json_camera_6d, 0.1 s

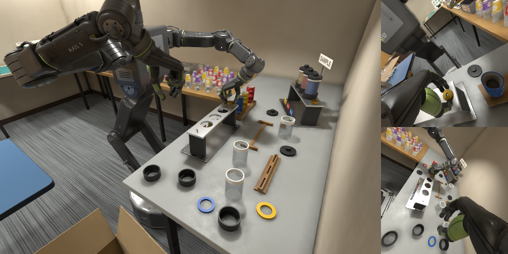R -64 -94 558, 5 85 53, 80 -35 49, 18, tips 15 30 124, 24 63 125, 6 63 125, -10 40 66, -21 39 60. L 203 -132 1000, 6 85 52, 90 18 -40, 28, tips 16 -25 124, 24 -68 125, 6 -68 125, -10 -43 56, -22 -42 51. Base. Camera 573, -6 -85 -53
{"right": {"position": [-0.064, -0.094, 0.558], "rotation": [-0.595, -0.398, 0.698, 0.802, -0.348, 0.485], "gripper": 0.018, "thumb": [0.015, 0.030, 0.124], "index": [0.024, 0.063, 0.125], "middle": [0.006, 0.063, 0.125], "ring": [-0.010, 0.040, 0.066], "little": [-0.021, 0.039, 0.060]}, "left": {"position": [0.203, -0.132, 1.000], "rotation": [0.431, -0.492, 0.756, 0.901, 0.181, -0.395], "gripper": 0.028, "thumb": [0.016, -0.025, 0.124], "index": [0.024, -0.068, 0.125], "middle": [0.006, -0.068, 0.125], "ring": [-0.010, -0.043, 0.056], "little": [-0.022, -0.042, 0.051]}, "base": [0.000, 0.000, 0.000]}

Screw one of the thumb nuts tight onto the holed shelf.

{"right": {"position": [-0.064, -0.094, 0.559], "rotation": [-0.595, -0.398, 0.698, 0.802, -0.348, 0.485], "gripper": 0.018, "thumb": [0.015, 0.030, 0.124], "index": [0.024, 0.063, 0.125], "middle": [0.006, 0.063, 0.125], "ring": [-0.010, 0.040, 0.066], "little": [-0.021, 0.039, 0.060]}, "left": {"position": [0.202, -0.132, 0.999], "rotation": [0.430, -0.495, 0.755, 0.901, 0.184, -0.393], "gripper": 0.040, "thumb": [0.015, -0.018, 0.124], "index": [0.023, -0.075, 0.126], "middle": [0.006, -0.074, 0.125], "ring": [-0.010, -0.041, 0.062], "little": [-0.022, -0.042, 0.054]}, "base": [0.000, 0.000, 0.000]}
